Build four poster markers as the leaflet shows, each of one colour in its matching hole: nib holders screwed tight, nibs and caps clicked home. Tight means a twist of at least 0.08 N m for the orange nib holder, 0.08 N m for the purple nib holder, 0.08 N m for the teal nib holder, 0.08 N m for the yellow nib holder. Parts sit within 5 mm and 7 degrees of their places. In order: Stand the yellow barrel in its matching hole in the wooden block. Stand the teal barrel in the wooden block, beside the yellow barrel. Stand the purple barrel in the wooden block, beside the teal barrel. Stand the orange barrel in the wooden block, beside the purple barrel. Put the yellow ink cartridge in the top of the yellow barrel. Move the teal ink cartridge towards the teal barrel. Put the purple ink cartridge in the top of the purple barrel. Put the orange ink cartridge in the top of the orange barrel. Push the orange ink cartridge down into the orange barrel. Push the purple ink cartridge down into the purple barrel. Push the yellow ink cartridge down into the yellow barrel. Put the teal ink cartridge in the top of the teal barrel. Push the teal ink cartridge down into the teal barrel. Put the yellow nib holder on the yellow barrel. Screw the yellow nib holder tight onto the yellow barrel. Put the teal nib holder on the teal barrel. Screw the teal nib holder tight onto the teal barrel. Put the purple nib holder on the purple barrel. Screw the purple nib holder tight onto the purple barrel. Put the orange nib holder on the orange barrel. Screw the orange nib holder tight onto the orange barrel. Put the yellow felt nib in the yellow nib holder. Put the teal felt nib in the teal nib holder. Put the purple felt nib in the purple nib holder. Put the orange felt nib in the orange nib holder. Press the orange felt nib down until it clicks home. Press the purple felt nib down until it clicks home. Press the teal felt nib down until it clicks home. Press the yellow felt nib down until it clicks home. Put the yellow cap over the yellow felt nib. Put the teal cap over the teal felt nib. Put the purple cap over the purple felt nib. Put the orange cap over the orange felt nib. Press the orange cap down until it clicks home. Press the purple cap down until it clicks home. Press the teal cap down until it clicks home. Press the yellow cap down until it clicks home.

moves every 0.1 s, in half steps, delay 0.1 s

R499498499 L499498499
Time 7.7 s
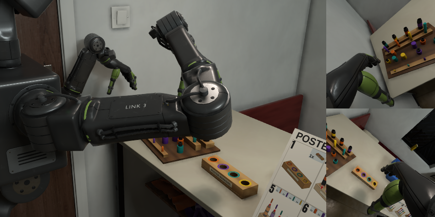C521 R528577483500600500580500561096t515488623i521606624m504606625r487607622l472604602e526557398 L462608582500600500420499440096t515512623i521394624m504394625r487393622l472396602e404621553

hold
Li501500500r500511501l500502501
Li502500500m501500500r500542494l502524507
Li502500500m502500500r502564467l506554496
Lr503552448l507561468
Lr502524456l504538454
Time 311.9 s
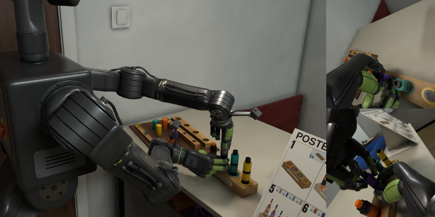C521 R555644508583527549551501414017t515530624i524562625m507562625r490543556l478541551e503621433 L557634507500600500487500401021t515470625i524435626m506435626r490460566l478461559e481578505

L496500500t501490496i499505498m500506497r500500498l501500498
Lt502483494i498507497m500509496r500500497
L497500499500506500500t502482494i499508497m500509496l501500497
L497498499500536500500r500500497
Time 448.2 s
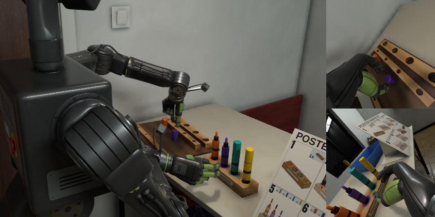C521 R543639490576528559561501421033t515523624i524570625m506571625r490540566l478539559e508628409 L517639571500600499523499403035t515478624i524428625m506428625r490460566l478461560e449568539

L497520499503494501500
L498504496502498499500
hold
hold
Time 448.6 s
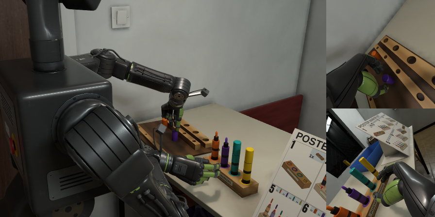C521 R543639490576528559561501421033t515523624i524570625m506571625r490540566l478539559e508628409 L516643571500600500526500403035t515478624i524428625m506428625r490460566l478461560e450570539

L499508498
L499520498
L499528498
L501526497t500495500i500504500m500505500
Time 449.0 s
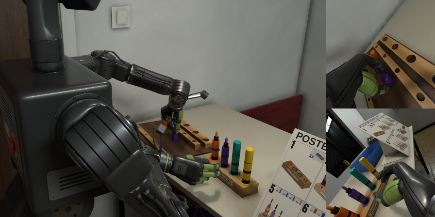C521 R543639490576528559561501421033t515523624i524570625m506571625r490540566l478539559e508628409 L516647571499600500525500403035t515478624i524428625m506428625r490460566l478461560e451572538

L501518497
L499508498500500500500i500504500
Lt499496500i500504500m500505500
Lt499496500i500504500
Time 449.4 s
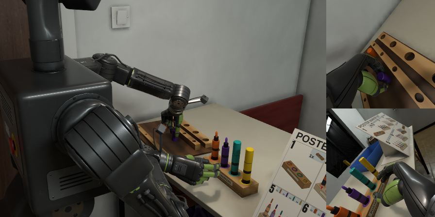C521 R543639490576528559561501421033t515523624i524570625m506571625r490540566l478539559e508628409 L516650571499600500525500403025t515473624i524433625m506434625r490460566l479461560e451574538

Lt500496500i500504500m500505500
Lt500499500i500504500m500505500
Lt500501500i500504500m500499500
Lt500495499i500501500m500501499
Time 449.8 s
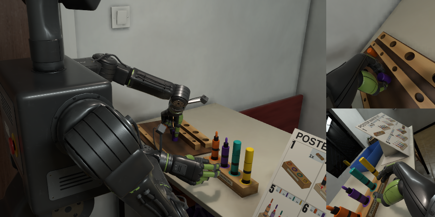C521 R543639490576528559561501421033t515523624i524570625m506571625r490540566l478539559e508628409 L516650571499600500525500403020t515473625i524437625m507437626r490460566l478461560e451574538

L501494497t501487497i499502499m500504498r500500497l501499498
L500480496500504500500t502485496i499503499m499506498
L501460493499508498500t501488497r500500497l501500497e492474508
L507438486497516499500i499506498m500507497r500500497l501500497
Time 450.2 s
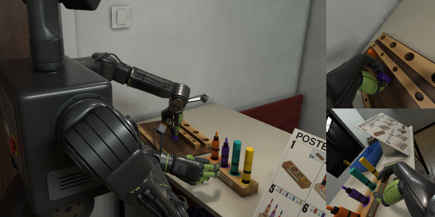C521 R543639490576528559561501421033t515523624i524570625m506571625r490540566l478539559e508628409 L517646571500600499523500403018t515469624i524436626m506437625r490460564l479461558e450571539

L517422473497522497500i499507498r500500497
L527418457495526498500r500500497l500500498
L535422445495528498500r500500497l500500498
L544432435494528496500
